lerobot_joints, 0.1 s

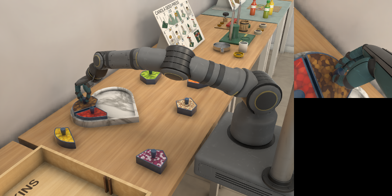R joints -36 64 -51 62 61 36 -20, 688 106 863, 3 1 -100, 100 2 3, 11, tips 13 27 104, 21 51 105, 5 50 105. Torso joints 501. Base. Camera -76 826 1467, 47 -72 -51, -85 -53 -2
{"j1.pos": -35.6, "j2.pos": 64.3, "j3.pos": -51.4, "j4.pos": 62.0, "j5.pos": 60.7, "j6.pos": 35.8, "j7.pos": -20.0, "grip.pos": 13, "thumb_x.pos": 13.3, "thumb_y.pos": 27.0, "thumb_z.pos": 104.1, "index_x.pos": 20.5, "index_y.pos": 50.5, "index_z.pos": 105.5, "middle_x.pos": 5.5, "middle_y.pos": 50.2, "middle_z.pos": 104.8, "t1.pos": 501.5, "forward.pos": 0.0, "left.pos": 0.0, "turn_left.pos": 0.0}

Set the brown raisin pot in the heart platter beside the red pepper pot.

{"j1.pos": -35.3, "j2.pos": 64.8, "j3.pos": -50.9, "j4.pos": 61.9, "j5.pos": 61.0, "j6.pos": 35.2, "j7.pos": -20.3, "grip.pos": 0, "thumb_x.pos": 14.7, "thumb_y.pos": 37.1, "thumb_z.pos": 101.1, "index_x.pos": 19.2, "index_y.pos": 44.6, "index_z.pos": 103.3, "middle_x.pos": 5.2, "middle_y.pos": 46.3, "middle_z.pos": 103.2, "t1.pos": 501.6, "forward.pos": 0.0, "left.pos": 0.0, "turn_left.pos": 0.0}
